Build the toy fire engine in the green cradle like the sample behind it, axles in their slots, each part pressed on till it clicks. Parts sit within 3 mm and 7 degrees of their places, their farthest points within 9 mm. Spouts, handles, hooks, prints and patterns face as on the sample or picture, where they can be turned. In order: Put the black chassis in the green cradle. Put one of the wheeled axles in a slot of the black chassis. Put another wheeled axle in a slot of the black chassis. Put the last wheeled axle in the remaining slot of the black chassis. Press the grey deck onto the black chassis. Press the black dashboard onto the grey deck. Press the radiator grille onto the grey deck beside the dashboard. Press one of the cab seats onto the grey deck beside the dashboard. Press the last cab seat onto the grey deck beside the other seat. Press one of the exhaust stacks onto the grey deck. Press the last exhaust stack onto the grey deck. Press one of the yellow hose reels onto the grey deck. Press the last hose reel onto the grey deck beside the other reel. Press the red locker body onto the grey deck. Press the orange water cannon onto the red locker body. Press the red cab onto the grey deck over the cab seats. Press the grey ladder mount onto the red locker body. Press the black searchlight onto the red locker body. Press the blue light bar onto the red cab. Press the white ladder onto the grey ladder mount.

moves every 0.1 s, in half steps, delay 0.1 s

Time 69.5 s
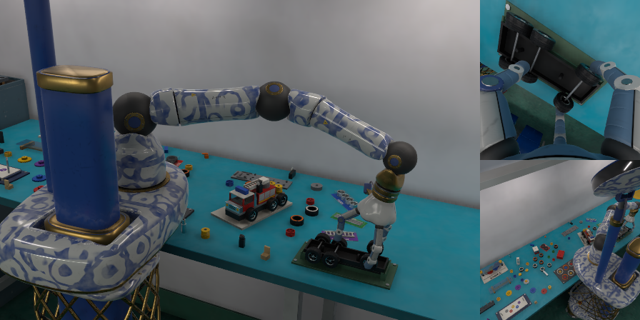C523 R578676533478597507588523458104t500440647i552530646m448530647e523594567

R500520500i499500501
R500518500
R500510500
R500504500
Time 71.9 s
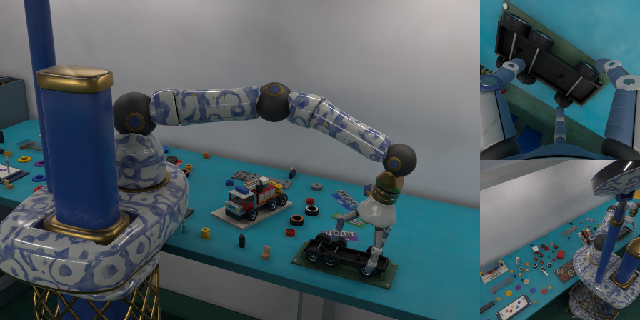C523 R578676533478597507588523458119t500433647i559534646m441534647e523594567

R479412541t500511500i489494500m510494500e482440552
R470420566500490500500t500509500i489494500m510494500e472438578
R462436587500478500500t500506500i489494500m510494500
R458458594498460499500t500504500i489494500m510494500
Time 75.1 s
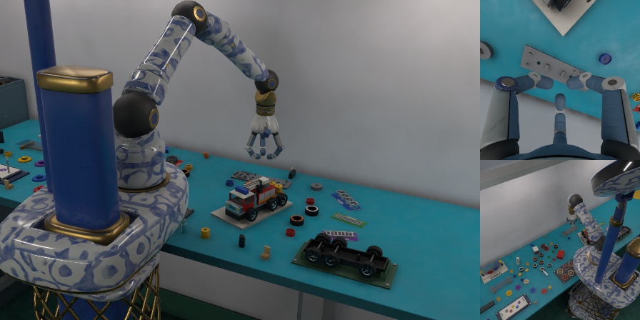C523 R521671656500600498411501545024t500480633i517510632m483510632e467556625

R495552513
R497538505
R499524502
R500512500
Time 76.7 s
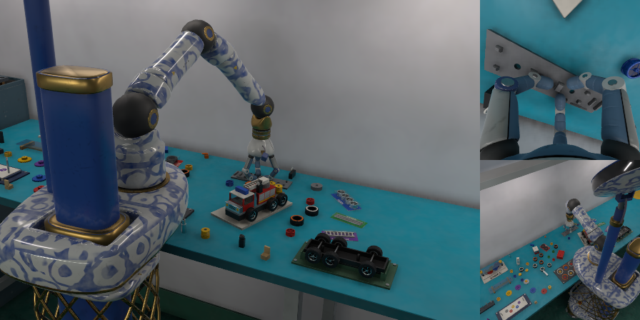C523 R520690660500600499409501540024t500480633i517510632m483510632e472568630

Rt500504500i498499500m502499500
Rt500506500i496498500m504497500
hold
Rt500505500i496497500m504497500
R500502500t500504500i496498500m504498500
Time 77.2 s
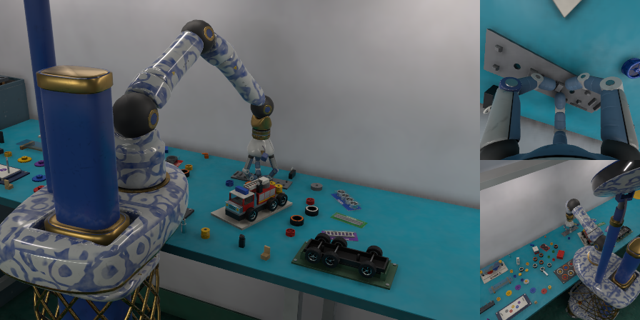C523 R520690660500600499409501540016t500485632i515509632m486508632e472568631

Rt500504500i496498500m504498500
Rt500499500i499500500m501500500
Rt500501498i496497497m504498497
Rt500502498
hold
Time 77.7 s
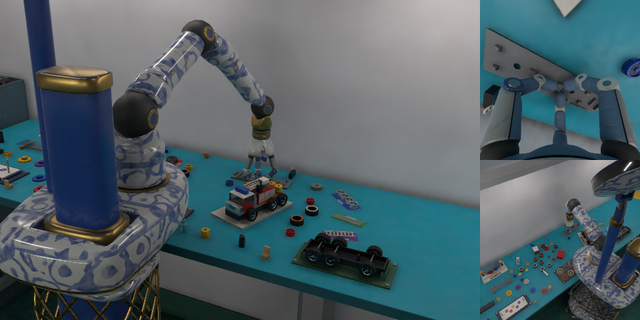C523 R520690660500600499408500540011t500487632i512507632m488507632e472568630

Rt500502499i496498498
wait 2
R500486500e490492501
R501470498e486480497
R502444492m504497498e485462487
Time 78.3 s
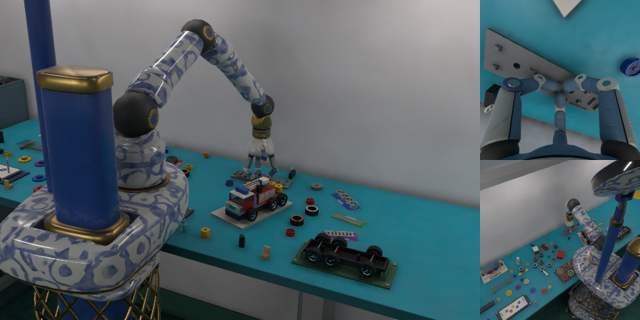C523 R520689660500600499409500540010t500487632i512507632m488507632e472568631

R509424480t500503498i496497497m504497497e484448475
R515406462i495497497m505497497
R523398444500504500500t500504497i494497496m506496496
R532404424500518500500t500505497
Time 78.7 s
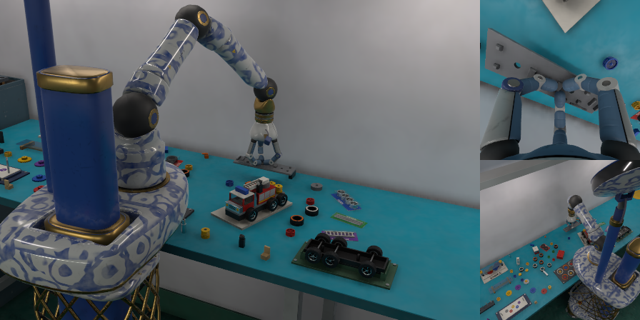C523 R522672654500600499409500541010t500487632i512507632m488507632e469558626

R538416409499534502500i493496495m507496495
R538436409499552502500t500506496i492495494m508495494e497462464
R536452412499566502500
R534466416497572501500t500507495i491495493m509494493
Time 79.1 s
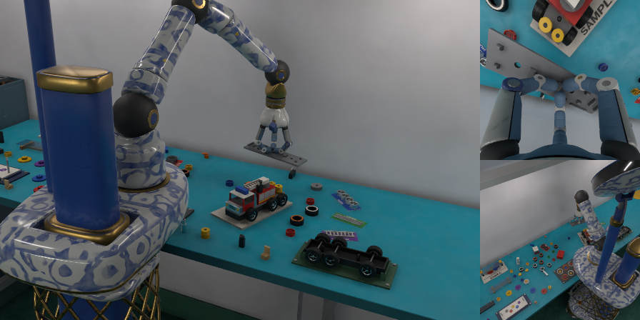C523 R529656636500600500424500565010t500487632i512507632m488506632e468545615

R536474417497570501500
R536482417500572500500
R536490417500570500500e516502493
R535496414497570501500
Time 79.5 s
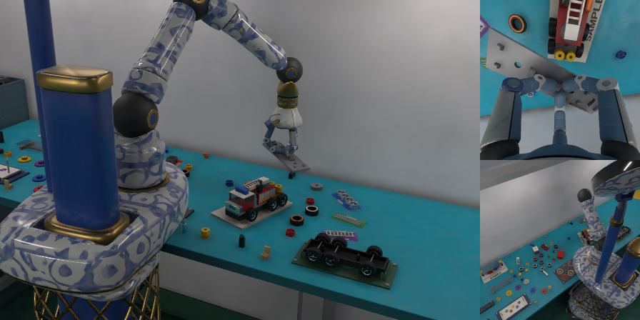C523 R537651619500600500466500594010t500487632i512507632m488506632e470542611

R536498417497570501500
R535500419500570500500
R536500417500570500500
R535500414498570499500e534520496
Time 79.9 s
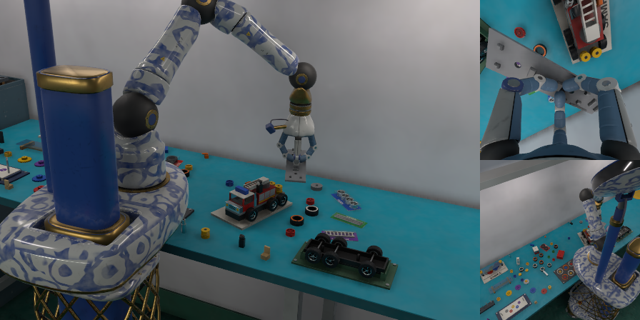C523 R544651601500600500517500598010t500487632i512507632m488506632e475544609

R534500416498570499500e536524497
R535500419498570499500e541524493
R536498417500572500500e544526488
R537500415500570500500e547528485
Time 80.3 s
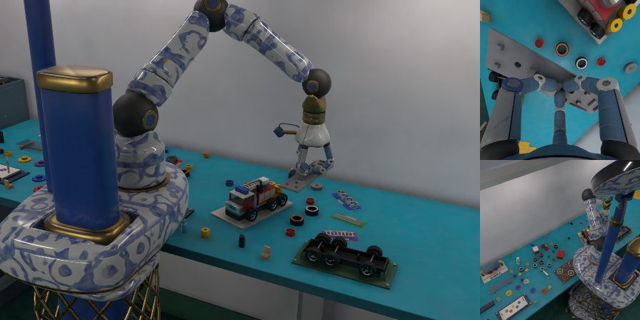C523 R551651584500600499564501577010t500487632i512507632m488506632e483548608

R534500416498570499500e548530481
R534500416498570499500e549530479
R534502416500570500500e551534476
R536508417500570500500e553540471
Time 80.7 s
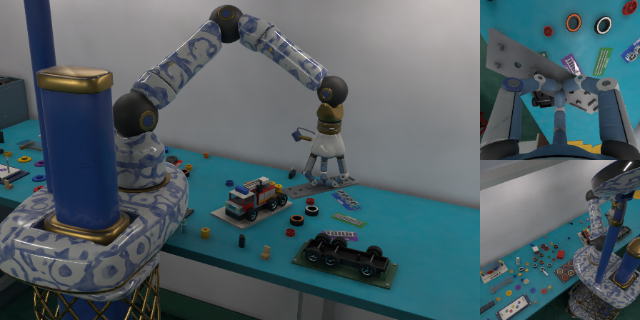C523 R559651566500600499594501535010t500487632i512507632m488506632e493554604

R535518419498570499500e553544468
R535528419498570499500e553548463
R534538420498568499500e556554458
R532556424498558499500e552558456
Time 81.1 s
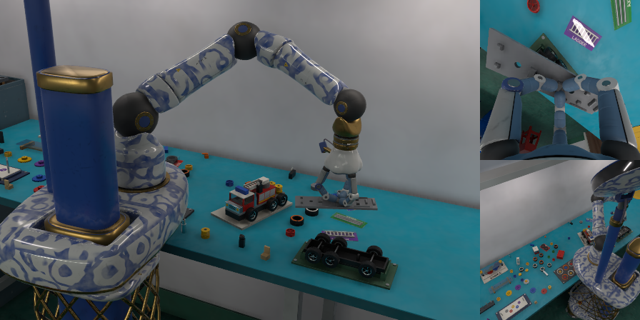C523 R566656549499600499599501485010t500487632i512507632m488506632e504564597

R529568433499544497500e549560454
R520568452501526498500e537554463
R511562472
R504546489499502497500
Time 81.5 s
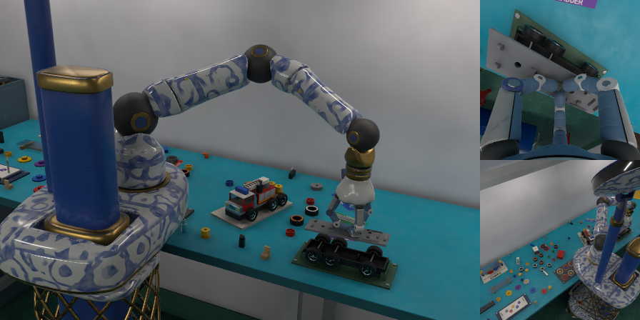C523 R571669536498600499591501458010t500487632i512507632m488506632e514576588

R502530497
R499514502
R499504502
hold
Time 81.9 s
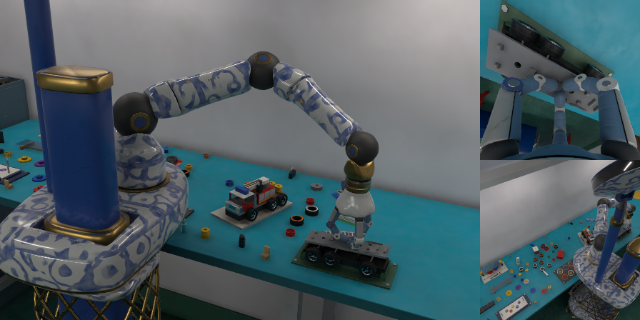C523 R571675536500600499591500458010t500487632i512507632m488506632e516580586

hold
R500502500502500505500
R501506498502500508500
R502508497
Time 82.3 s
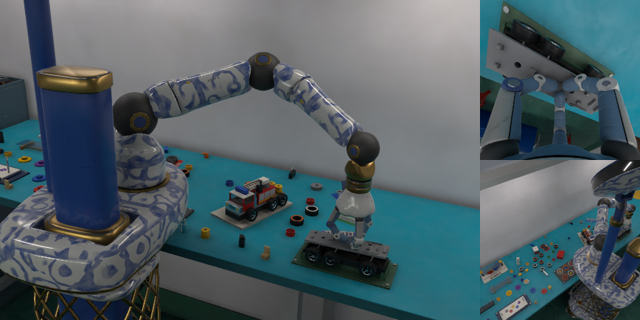C523 R571675536497600499591502458010t500487632i512507632m488506632e517581586

R501508498502500504500i491494493m508493493
R502508501
R500512500
R500514500
